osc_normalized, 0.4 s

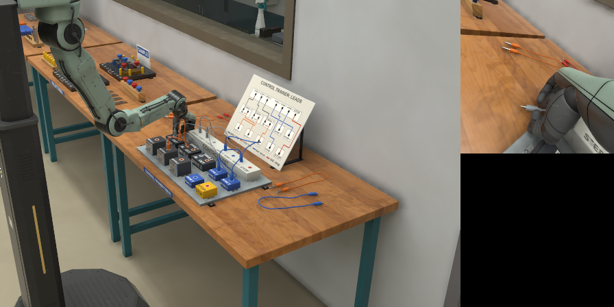R 636 282 8, -10 17 -98, 86 51 0, 8, tips 22 37 129, 24 75 130, 8 52 90, -13 48 80. Base. Camera -429 -1843 1078, 48 76 -44, 85 -53 1

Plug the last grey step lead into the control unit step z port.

[-0.030, 0.017, -0.031, 0.113, 0.067, 0.060, 0.86, 0.000, 0.000, 0.000, 0.000, 0.000, 0.000, 0.000, 0.000, 0.000, 0.000, 0.000, 0.000, 0.000, 0.000, 0.000]
